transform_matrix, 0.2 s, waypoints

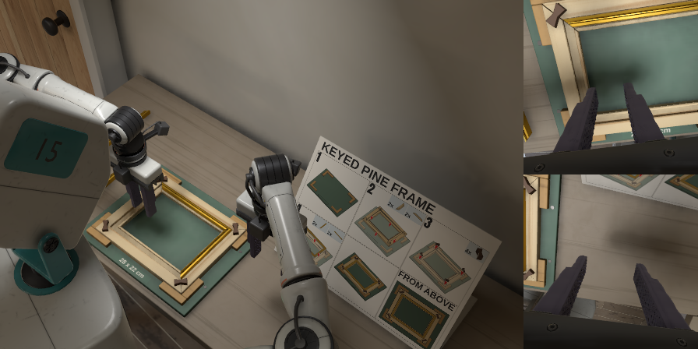R 450 -80 1019, 0 0 -100, 32 -95 0, 64. L 325 257 930, 0 0 -100, 30 -95 0, 36. Base. Camera 52 -653 2071, 36 55 -75, 83 -56 -1
right matrix: 0.948 0.317 -0.003 0.450 0.317 -0.948 0.002 -0.080 -0.002 -0.002 -1.000 1.019; gripper: 0.064
left matrix: 0.953 0.302 -0.001 0.325 0.302 -0.953 -0.004 0.257 -0.002 0.003 -1.000 0.930; gripper: 0.036
base: 0.000 0.000 0.000

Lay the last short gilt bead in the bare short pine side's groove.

right matrix: 0.948 0.317 -0.002 0.450 0.317 -0.948 0.000 -0.080 -0.002 -0.001 -1.000 1.019
left matrix: 0.952 0.307 -0.005 0.304 0.307 -0.952 0.007 0.310 -0.003 -0.008 -1.000 0.931
